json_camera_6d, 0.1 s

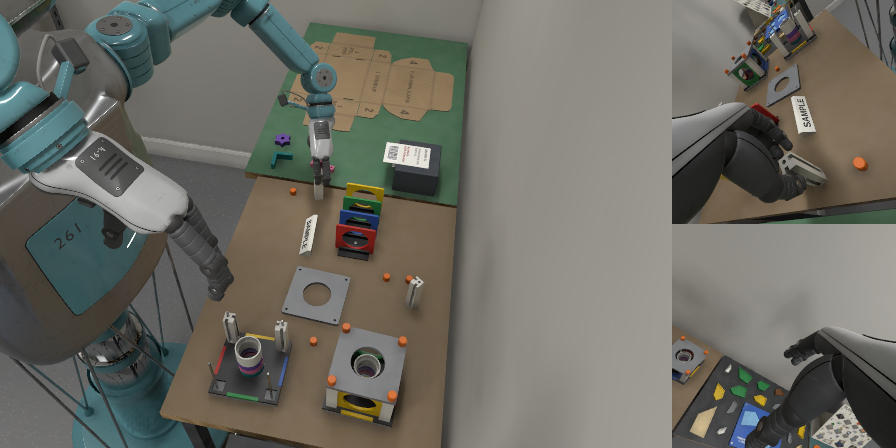R -158 32 498, -3 65 76, 92 31 -23, 96, tips 15 -12 123, 21 106 124, 4 106 125. L -42 -123 1300, -3 65 76, -18 -75 63, 35, tips 15 -22 124, 21 -72 125, 4 -72 125. Base. Camera 997, 3 -65 -76
{"right": {"position": [-0.158, 0.032, 0.498], "rotation": [0.384, -0.696, 0.607, 0.923, 0.311, -0.227], "gripper": 0.096, "thumb": [0.015, -0.012, 0.123], "index": [0.021, 0.106, 0.124], "middle": [0.004, 0.106, 0.125]}, "left": {"position": [-0.042, -0.123, 1.300], "rotation": [-0.984, 0.115, -0.139, -0.178, -0.754, 0.632], "gripper": 0.035, "thumb": [0.015, -0.022, 0.124], "index": [0.021, -0.072, 0.125], "middle": [0.004, -0.072, 0.125]}, "base": [0.000, 0.000, 0.000]}

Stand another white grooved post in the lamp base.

{"right": {"position": [-0.159, 0.032, 0.498], "rotation": [0.384, -0.696, 0.606, 0.923, 0.311, -0.227], "gripper": 0.096, "thumb": [0.015, -0.012, 0.123], "index": [0.021, 0.106, 0.124], "middle": [0.004, 0.106, 0.125]}, "left": {"position": [-0.043, -0.117, 1.306], "rotation": [-0.984, 0.116, -0.139, -0.178, -0.755, 0.631], "gripper": 0.028, "thumb": [0.015, -0.025, 0.124], "index": [0.021, -0.068, 0.125], "middle": [0.004, -0.067, 0.125]}, "base": [0.000, 0.000, 0.000]}
